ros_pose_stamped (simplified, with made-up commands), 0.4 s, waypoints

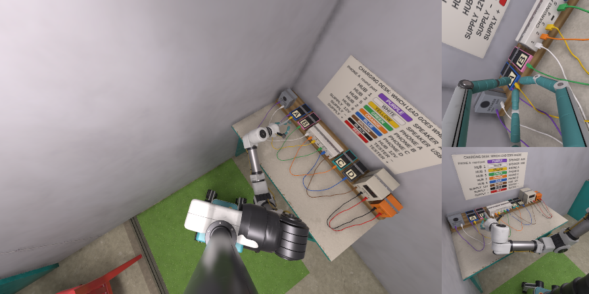R 652 -268 148, 64 -63 -44, -32 31 -90, 19, tips 0 -16 199, 14 8 199, -14 8 200. Base. Camera 31 7 1142, 35 9 -93, 24 -97 0
pose: {position: {x: 0.6522, y: -0.2681, z: 0.1484}, orientation: {x: -0.329, y: 0.783, z: -0.488, w: 0.203}}
gripper: {position: 0.0193}
thumb: {thumb_x: 0.0000, thumb_y: -0.0163, thumb_z: 0.1992}
index: {index_x: 0.0139, index_y: 0.0078, index_z: 0.1993}
middle: {middle_x: -0.0138, middle_y: 0.0081, middle_z: 0.1995}
base: {forward: 0.0000, left: 0.0000, turn_left: 0.000}

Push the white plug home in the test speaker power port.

pose: {position: {x: 0.6516, y: -0.2676, z: 0.1490}, orientation: {x: -0.329, y: 0.783, z: -0.487, w: 0.204}}
gripper: {position: 0.0198}
thumb: {thumb_x: 0.0000, thumb_y: -0.0165, thumb_z: 0.1993}
index: {index_x: 0.0143, index_y: 0.0078, index_z: 0.1995}
middle: {middle_x: -0.0141, middle_y: 0.0083, middle_z: 0.1996}
base: {forward: 0.0638, left: 0.0672, turn_left: -0.002}
